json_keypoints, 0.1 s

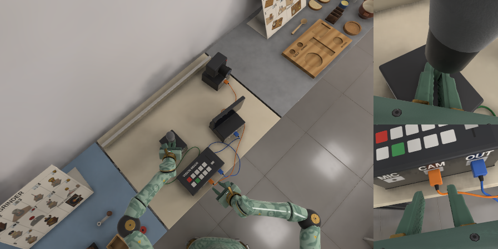R 520 68 928, 43 47 -77, 73 -68 -1, 33. L 749 315 938, 83 0 -56, 1 -100 1, 8. Base. Camera 427 175 2129, 33 5 -94, 5 -100 -4
{"right": {"points": [468.5, 12.1, 1020.9, 500.3, 86.3, 928.3, 539.0, 50.5, 927.9]}, "left": {"points": [649.7, 314.5, 1004.5, 749.5, 301.2, 937.7, 749.2, 328.9, 937.5]}, "base": [0.0, 0.0, 0.000]}

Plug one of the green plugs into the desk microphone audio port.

{"right": {"points": [469.8, 12.9, 1020.0, 501.5, 87.2, 927.4, 540.2, 51.4, 927.0]}, "left": {"points": [662.7, 329.2, 1002.8, 763.1, 320.3, 936.8, 762.8, 340.3, 936.7]}, "base": [-0.1, -0.1, 0.000]}
